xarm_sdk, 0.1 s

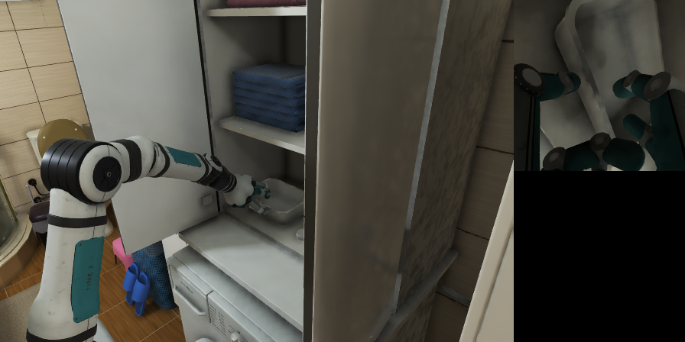R 704 207 70, 70 -2 -71, 19 -96 22, 64, tips 0 -43 146, 33 -10 146, 20 28 146, -25 34 147, 20 7 93. Camera 49 -522 660, 60 67 -44, 72 -69 -5
arm.set_servo_cartesian([704.2, 207.0, 69.9, 162.5, -41.9, 23.4])
arm.set_gripper_position(343)
arm.move_thumb(0.0, -42.8, 146.4)
arm.move_index(33.2, -10.4, 146.4)
arm.move_middle(20.1, 27.7, 146.4)
arm.move_ring(-25.2, 34.4, 146.5)
arm.move_little(19.9, 6.7, 93.2)

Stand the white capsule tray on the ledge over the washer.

arm.set_servo_cartesian([713.3, 207.7, 55.0, 162.5, -42.3, 23.0])
arm.set_gripper_position(345)
arm.move_thumb(0.0, -43.6, 146.6)
arm.move_index(33.4, -10.7, 146.9)
arm.move_middle(20.3, 28.2, 146.9)
arm.move_ring(-25.7, 35.2, 146.8)
arm.move_little(19.8, 6.7, 93.2)
